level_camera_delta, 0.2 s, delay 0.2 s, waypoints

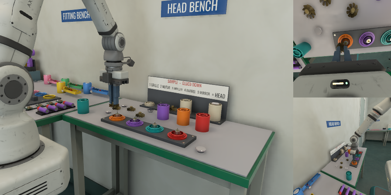R -123 232 866, -1 100 0, 79 1 -61, 11. Camera 315, 0 24 97, 100 -2 0

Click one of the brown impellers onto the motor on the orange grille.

R514504494500500500489
